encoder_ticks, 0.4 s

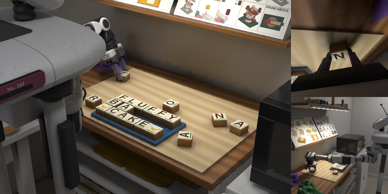R joints -63 98 96 55 54 85 -98, 816 293 884, 14 -42 -90, 95 30 1, 50. Torso joints 552. Base. Camera -408 -843 1624, 69 57 -45, 64 -77 0
1334,3165,3140,2676,2666,3020,929,50,552,0,0,2048

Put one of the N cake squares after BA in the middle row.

1334,3166,3140,2676,2666,3021,929,44,552,0,0,2048
